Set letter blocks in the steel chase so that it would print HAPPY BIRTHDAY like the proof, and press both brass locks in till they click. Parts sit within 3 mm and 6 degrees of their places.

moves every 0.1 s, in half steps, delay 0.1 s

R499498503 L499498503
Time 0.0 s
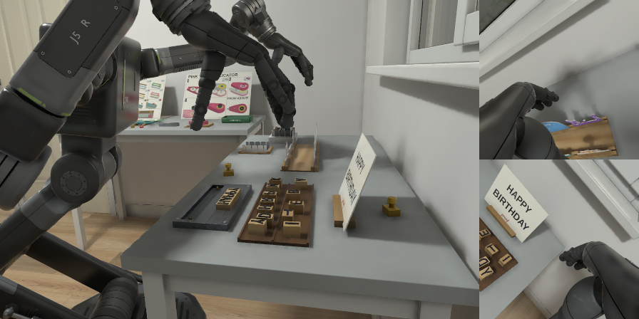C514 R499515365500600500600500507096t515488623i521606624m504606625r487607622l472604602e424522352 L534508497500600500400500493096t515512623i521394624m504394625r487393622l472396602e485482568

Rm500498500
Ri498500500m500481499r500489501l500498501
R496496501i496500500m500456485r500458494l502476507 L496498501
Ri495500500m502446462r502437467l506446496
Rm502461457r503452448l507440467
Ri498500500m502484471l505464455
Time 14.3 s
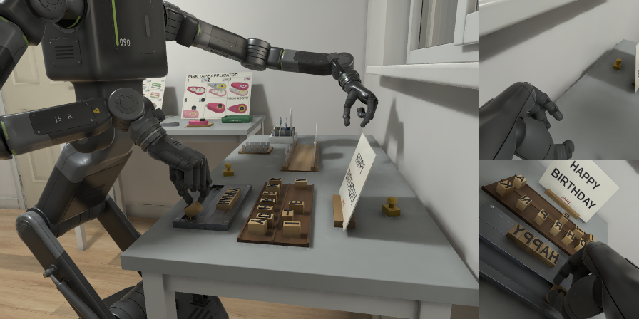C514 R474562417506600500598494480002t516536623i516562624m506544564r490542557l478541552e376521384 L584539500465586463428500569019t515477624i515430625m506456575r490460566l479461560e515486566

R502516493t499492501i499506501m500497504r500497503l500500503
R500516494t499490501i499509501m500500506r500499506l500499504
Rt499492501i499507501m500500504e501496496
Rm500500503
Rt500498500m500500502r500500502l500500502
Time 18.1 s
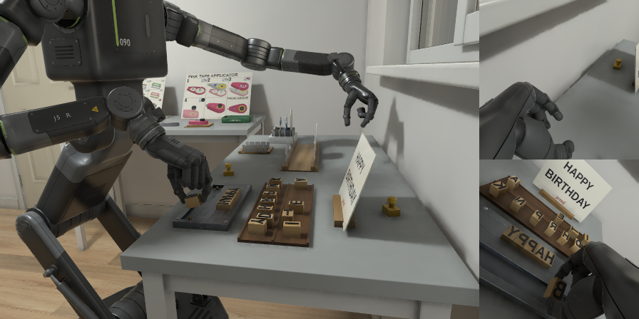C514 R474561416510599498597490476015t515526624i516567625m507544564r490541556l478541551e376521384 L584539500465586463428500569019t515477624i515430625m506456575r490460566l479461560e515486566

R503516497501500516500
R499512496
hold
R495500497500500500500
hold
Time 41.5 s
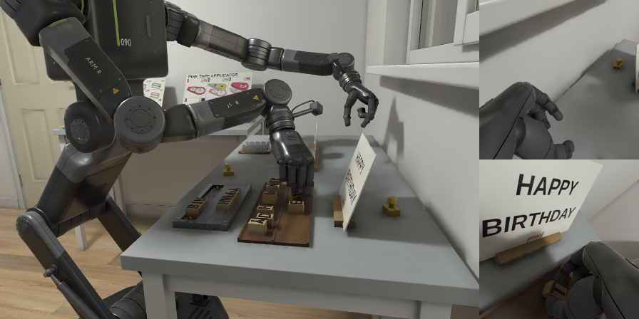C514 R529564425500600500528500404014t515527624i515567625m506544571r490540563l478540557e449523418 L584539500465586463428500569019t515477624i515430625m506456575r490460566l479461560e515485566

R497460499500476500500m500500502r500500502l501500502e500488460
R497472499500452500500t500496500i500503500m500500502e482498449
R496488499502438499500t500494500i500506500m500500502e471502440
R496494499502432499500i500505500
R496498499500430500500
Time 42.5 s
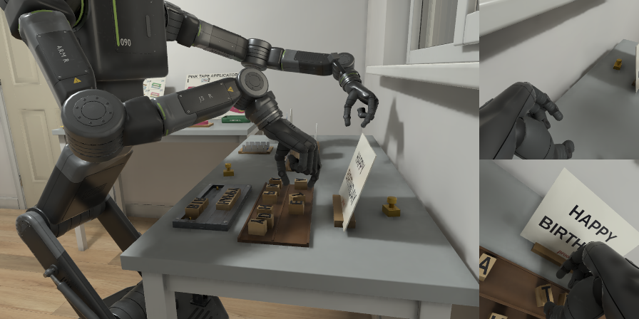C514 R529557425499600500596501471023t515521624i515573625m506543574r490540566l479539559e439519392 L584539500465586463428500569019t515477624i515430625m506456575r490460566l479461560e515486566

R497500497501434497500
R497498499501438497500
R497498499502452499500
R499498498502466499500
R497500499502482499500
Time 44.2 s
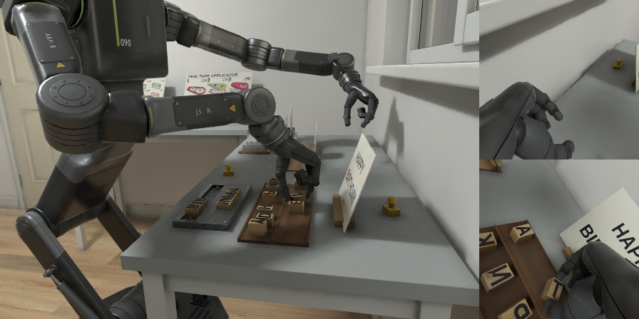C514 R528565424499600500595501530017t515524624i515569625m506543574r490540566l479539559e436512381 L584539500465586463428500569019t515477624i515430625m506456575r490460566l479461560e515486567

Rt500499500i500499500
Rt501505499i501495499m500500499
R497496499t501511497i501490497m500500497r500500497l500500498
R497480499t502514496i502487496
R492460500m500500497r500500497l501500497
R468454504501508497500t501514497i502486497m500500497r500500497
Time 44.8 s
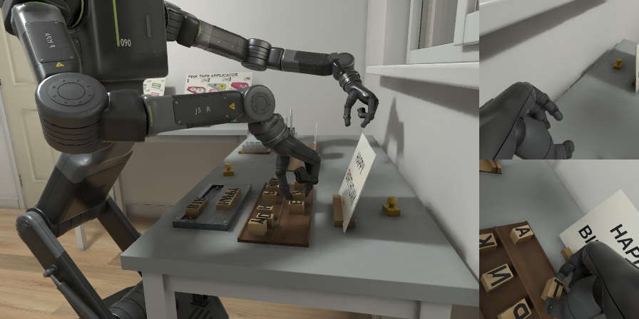C514 R528562424500600500595501530014t515526624i515566625m507543571r490540563l479540557e436512381 L584539500465586463428500569019t515477624i515430625m506456575r490460566l479461560e515486567

R435464508501518496500m500500497r500500497l501501498
R409480510501528496500m500500497r500500497l500500498e431516480
R399490513500532494500m500500497r500500497l500500498
R395498514500532494500
R393500514501532496500m500500497r500501498l500501498
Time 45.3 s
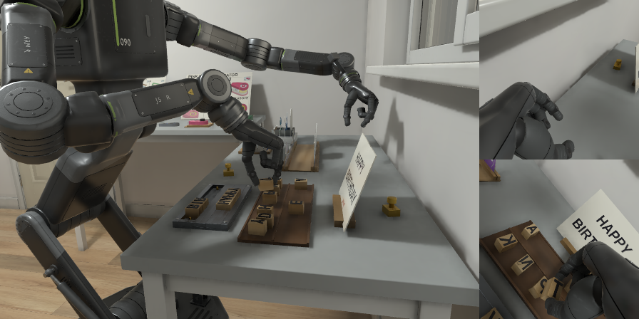C514 R509556427504600500599496510014t515526624i515566626m507544566r491540559l479540554e422514376 L584539500465586463428500569019t515477624i515430625m506456575r490460566l479461560e515485567

R393500513501532496500
R395502512500532494500
R401506512498530494500m500501499r499501499l500501499
R411512509499526496500e433514515
R440522504499516498500
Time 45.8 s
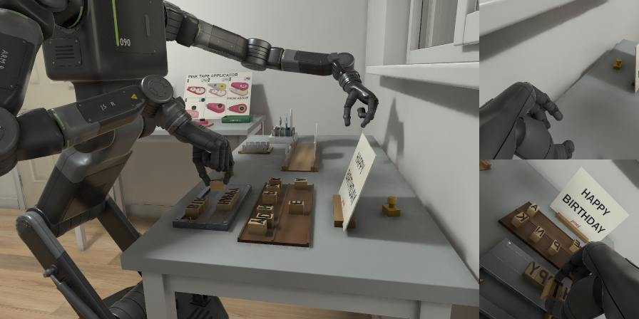C514 R483556430510600498598490482014t515526624i515566626m507544563r490542557l478541552e400521379 L584539500465586463428500569019t515477624i515430625m506456575r490460566l479461560e515486566

R472530498500508500500m500501499r500501499
R491522497
hold
hold
hold
R501506496497500499500
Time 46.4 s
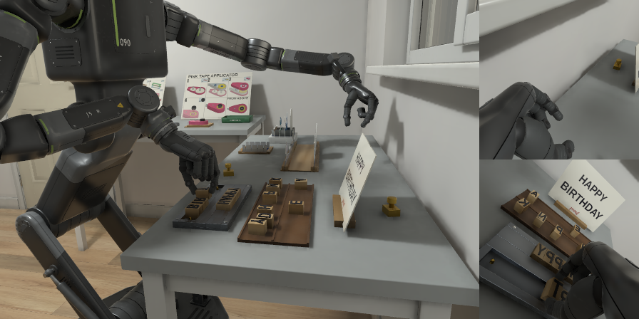C514 R477561430510599498597490477015t515526624i515566626m507545562r490542556l478542551e393522380 L584539500465586463428500569019t515477624i515430625m506456575r490460566l479461560e515486566

R500512494
R496510495500500500500
R497504497501500504500
R501504496504500511500
R506506494503500518500t501510497i501490497
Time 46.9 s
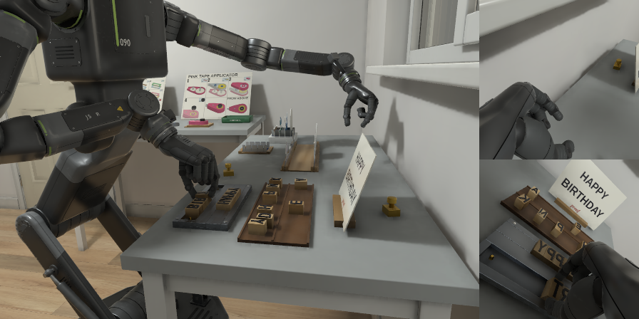C514 R477563429509600497597491477015t515526624i515566626m507545562r490542556l478542551e392522380 L584539500465586463428500569019t515477624i515430625m506456575r490460566l479461560e515486566

R505508494502500514500t500504499i500496499
R501506497t500499500i500501500
Rt500499500i500502500
Rt500499500i500502500
R499500498t500498500i500503500
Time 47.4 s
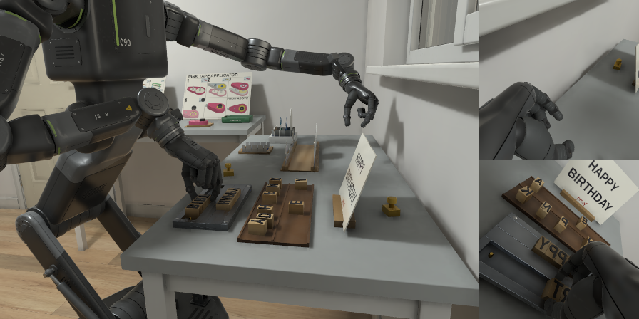C514 R477565429500600499597499477017t515524624i515568626m507545562r490542556l478542551e396522380 L584539500465586463428500569019t515477624i515430625m506456575r490460566l479461560e515486566

Rt500498500
R499496498t500497500i500504500
R497478499t500497500
R505458494502500499500t500497500i500504500m500499502r500499502l500499501
R533458479502502499500t500499500i500502500m500499506r500499504
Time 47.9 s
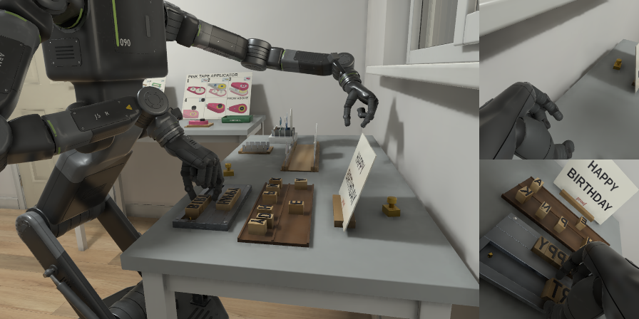C514 R477563429500600499597499477023t515521624i515572625m507545562r490542556l478542551e396522379 L584539500465586463428500569019t515477624i515430625m506456575r490460566l479461560e515486566

R565470461501504502500l500498505e550486486
R586486448501506502500m500500506r500499506l500499504e559486488
R595496443500508500500i500499500m500500506e559488494
R591502444m500499505r500499505l501500502e554494500
R584500447499506498500r500500502e551492501
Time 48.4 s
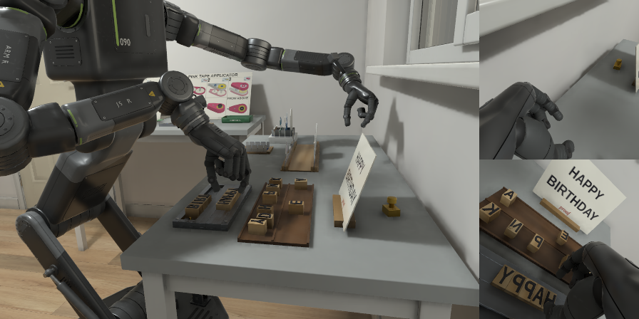C514 R494558419499600499596500473024t515520624i515574625m507544571r490540563l478540556e408519377 L584539500465586463428500569019t515477624i515430625m506456575r490460566l479461560e515485566

R566500456501506497500r500500502l500500502
R545498471501504497500l500500502
R521498485
R505498496
hold
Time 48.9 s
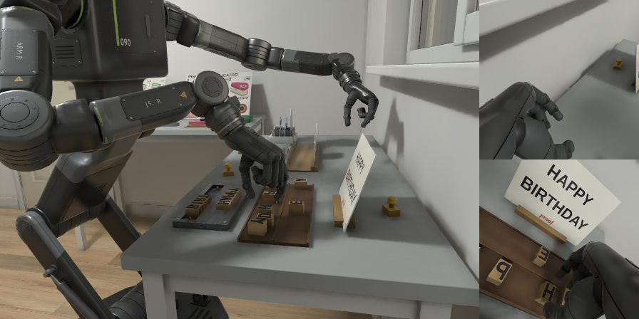C514 R510558409500600500595500469023t515520624i515573625m507543574r490540566l478540559e417518377 L584539500465586463428500569019t515477624i515430625m506456575r490460566l479461560e515486566

hold
R497514499
R497526497t500502500i500497500
R497532499t500505500i500495500
R497526499500498500500i500495500
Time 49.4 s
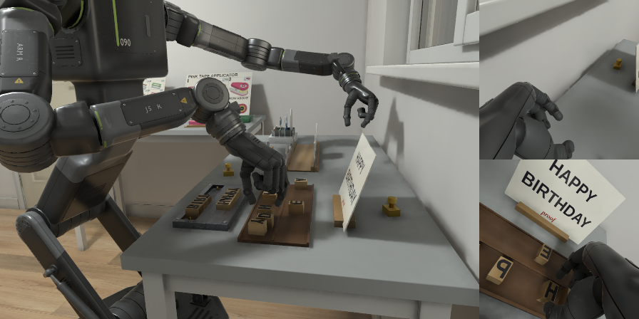C514 R510561409500600500595500469021t515521624i515571625m507543574r490540566l478540559e417518378 L584539500465586463428500569019t515477624i515430625m506456575r490460566l479461560e515486566

R497516499t500504500i500495500
R497504499t500504500i500496500
Rt501500500i500498500
Rt501505499i501494498r500500499
Rt501511498i502488497m500500497r500500497l501500498
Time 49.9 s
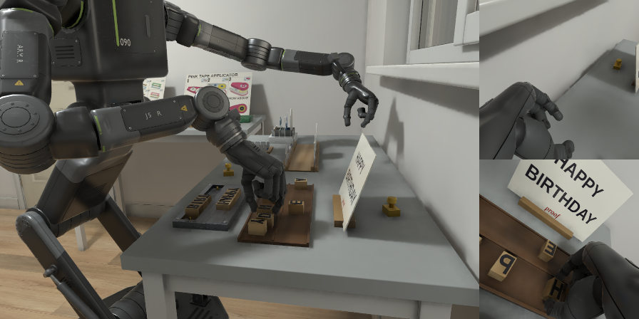C514 R510565409500600500595500470016t515525624i515568626m507543574r490540566l478540559e416519379 L584539500465586463428500569019t515477624i515430625m506456575r490460566l479461560e515486566

R497496499t501514496i502486496
R497478499m500500497r500500497l501500497
R494460502t501515496i502486496m500500497r500500497
R473456521499500496500m500500497r500500497l500500498
R449464543499498496500m500500497r500500497l500500498
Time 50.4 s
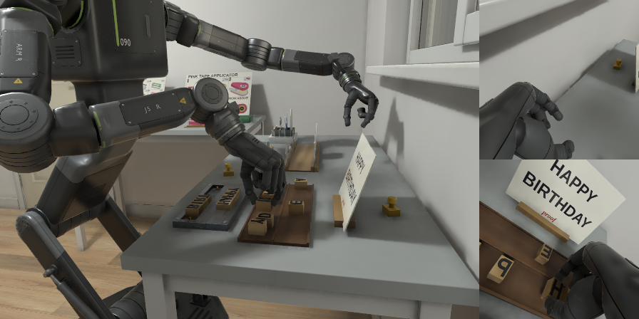C514 R509560409500600500595499470014t515526624i516566625m507543569r490540562l479540556e416518378 L584539500465586463428500569019t515477624i515430625m506456575r490460566l479461560e515486566

R429480560498496494500
R420492565498494492500i501486496m500500497r500501497l500501498e458514507
R417500570498494492500e455516510
R417500570498494494500m500500497l500501498
R422504564498496494500m500501498r499501498
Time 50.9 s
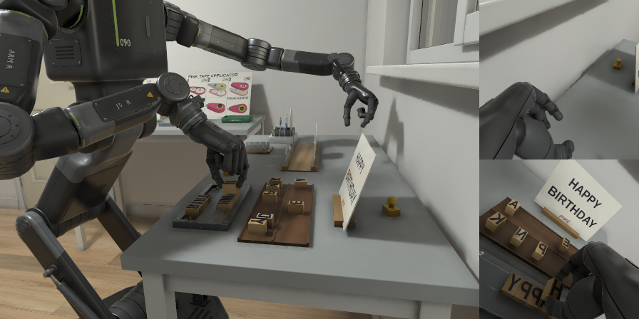C514 R490556426507600498596493474014t515526624i515566625m507543565r490541558l479541553e407522379 L584539500465586463428500569019t515477624i515430625m506456575r490460566l479461560e515486566

R429512556498496494500
R454522533
R478530511m500501499r500502499l500501499
R493522498
hold
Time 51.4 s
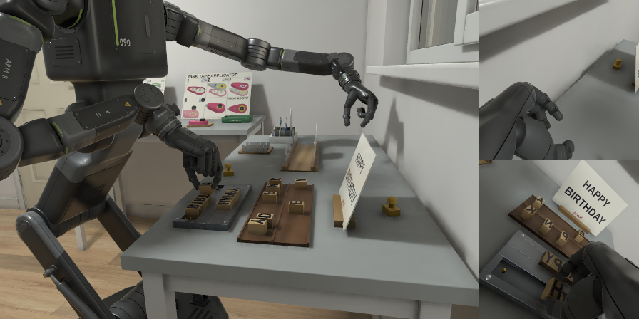C514 R478561436510599497597490476014t515526624i515566625m507545563r490543556l478542551e397526384 L584539500465586463428500569019t515477624i515430625m506456575r490460566l479461560e515486566

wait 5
R499498498
hold
hold
hold
R499504496501498497500
R498510494
hold
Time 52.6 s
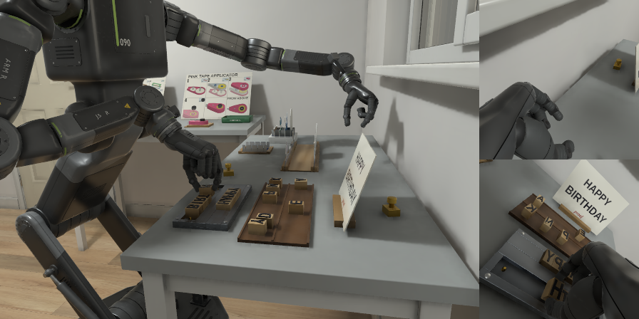C514 R478562435510599497597489477015t515526624i515566625m507545562r490543556l478542551e396525384 L584539500465586463428500569019t515477624i515430625m506456575r490460566l479461560e515486566

R497502499501500504500
R499504498504500511500
R505508494505500517500t500511498i501489498e527496494
R505508494504500513500t500504499i500496499
R503504497t500499500i501500500
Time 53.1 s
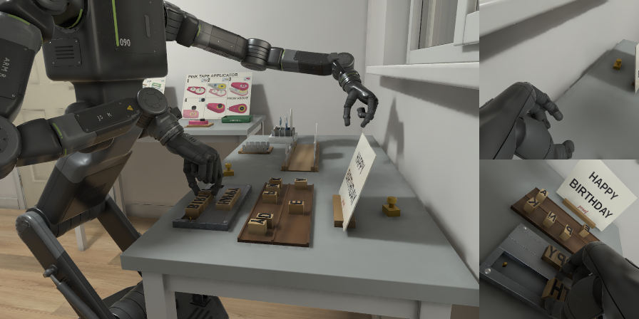C514 R478564434504600500597496477015t515526624i515566625m507545562r490543556l478542551e398524383 L584539500465586463428500569019t515477624i515430625m506456575r490460566l479461560e515486566

R499502498t500499500i500501500
Rt500499500i500502500
Rt500499500i500502500
hold
R499496498t500499500i500501500
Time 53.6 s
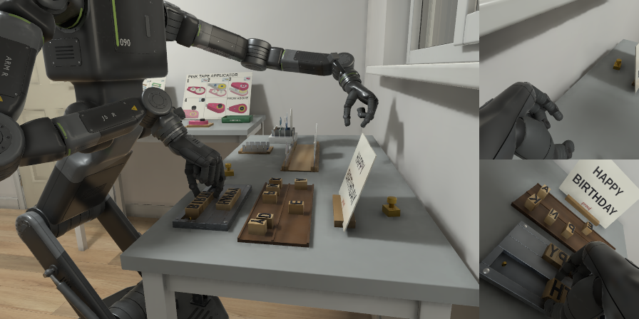C514 R479565434501600500597499477019t515523624i515568625m507545562r490543556l478542551e399524382 L584539500465586463428500569019t515477624i515430625m506456575r490460566l479461560e515486566

R497478499t501499500i500501500
R503460495t501498500i500502500m500499502r500499501l500499501
R523458472501500502500t500498500i500503500m500499505r500499502
R544468446i500503500m500499506r500498506l501498505
R560484429m499500506r500499504l501499504
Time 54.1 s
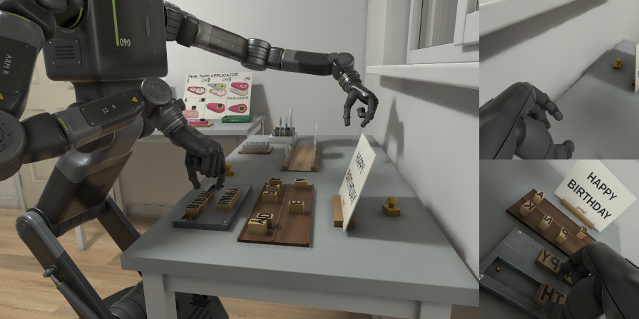C514 R481559432501600500597499477021t515522624i515571626m507544565r490542557l478541551e401523381 L584539500465586463428500569019t515477624i515430625m506456575r490460566l479461560e515486566

R567496420t500499500m499500506r500497504l501499506e523466466
R570500417m500500505r500498503e524468469
R569500418m500500502r500499503l500499503e526472475
R565502421499500498500m500500502e526478481
R561502426r500501502l500500501e525480486
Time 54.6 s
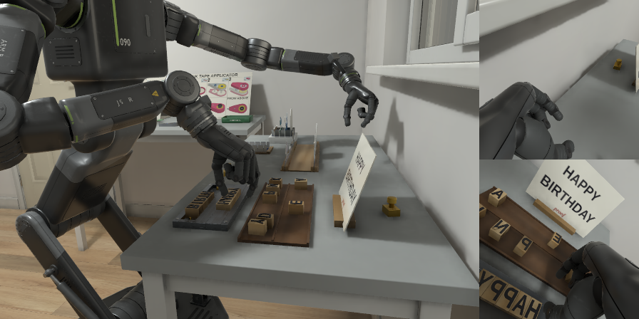C514 R498557412500600501597500477023t515520624i515573626m506544573r490539564l479539559e408515373 L584539500465586463428500569019t515477624i515430625m506456575r490460566l479461560e515486566

R547500443
R530498463
R514498483r500500501
R504498492
hold
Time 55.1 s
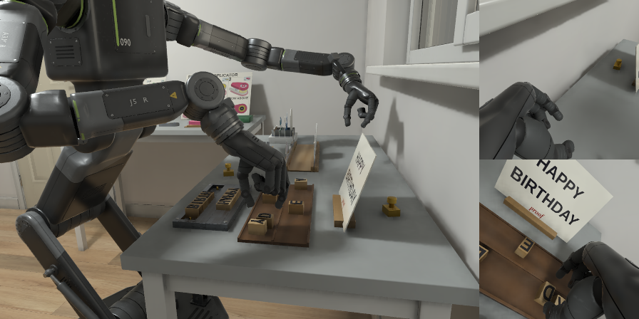C514 R509558399500600500597500477023t515520624i515573626m506544574r490540566l478539560e413512371 L584539500465586463428500569019t515477624i515430625m506456575r490460566l479461560e515486566

hold
R498498501
hold
R497498503
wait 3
R497512499500502500500
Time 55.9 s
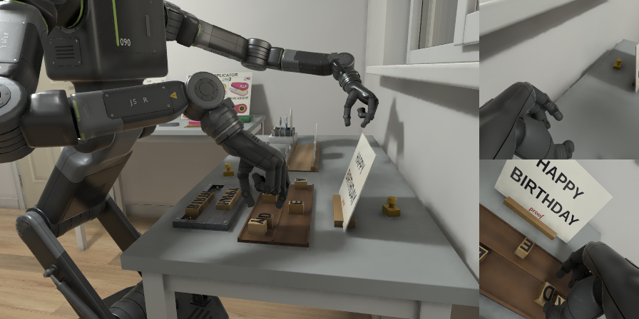C514 R509558399501600500597499477023t515520624i515573626m506544574r490540566l478539560e413512371 L584539500465586463428500569019t515477624i515430625m506456575r490460566l479461560e515486566

R496526499500504500500t500503500i500497500
R496534501t500505500i500494500
R498528501500504500500
R497514499t500504500i500494500
R496504501t500504500
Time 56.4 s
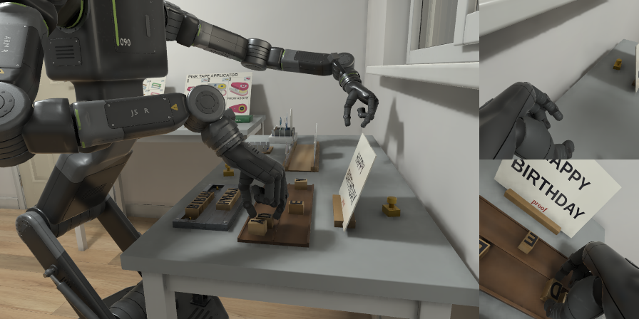C514 R509564399500600500597500474017t515524624i515569626m506544574r490540566l478539560e412514373 L584539500465586463428500569019t515477624i515430625m506456575r490460566l479461560e515486566

Rt500501500i500497499
Rt500506499i501492498m500500498r500501499l501500499
Rt501512497i502487496m500500497r500500497l501500497
R499496498t501514496i502486496m500500497
R499480498t502515496i502486496m500500497r500500497l501500497
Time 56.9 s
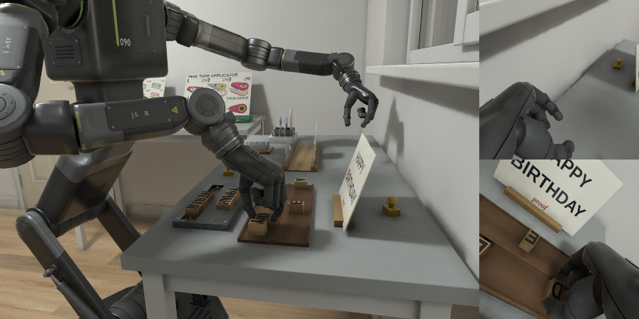C514 R509565399500600500597500474015t515525624i515566625m506544573r490540565l479539558e412515373 L584539500465586463428500569019t515477624i515430625m506456575r490460566l479461560e515486566

R495462504t501515496m500500497r500500497
R479456526m500500497r500500497l500500498
R463462549499498498500m500500497r500500497l500500498
R449478571498498494500
R442492581498498494500m500500497r500501497l500501498e478522517
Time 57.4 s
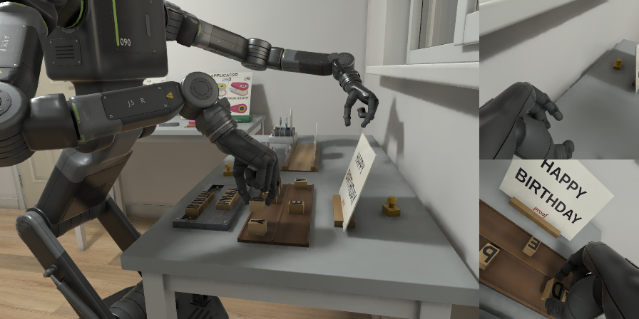C514 R505557404501600500597499475014t515526624i516566625m506544568r490540560l479539554e411514373 L584539500465586463428500569019t515477624i515430625m506456575r490460566l479461560e515486566

R437498587498498494500e478526524
R438498584498498494500t502514496m500500497l500501498e480530529
R439500586498500494500m500501498r499501499e482534535
R440502584498500494500
R443504579501498496500
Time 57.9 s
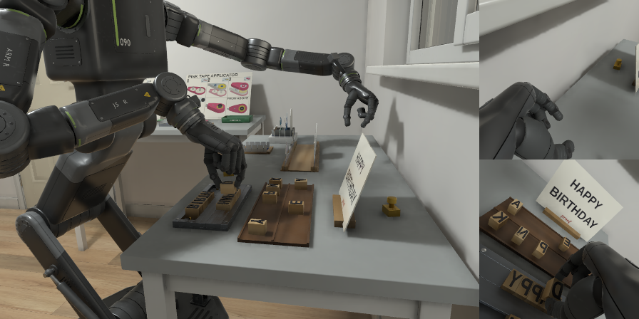C514 R490556426507600498597493476014t515526624i516566625m506544564r490541557l479541552e405521379 L584539500465586463428500569019t515477624i515430625m506456575r490460566l479461560e515486566

R448510569499498496500r500502499l500501499
R464522540
R482528516
R493520498
R497508497
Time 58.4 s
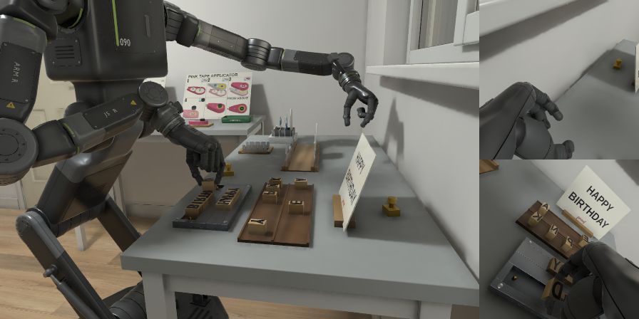C514 R479560441510599497597490476014t515526624i516566625m506545563r490543556l478542551e400528388 L584539500465586463428500569019t515477624i515430625m506456575r490460566l479461560e515486566

hold
hold
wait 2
R501498497
hold
hold
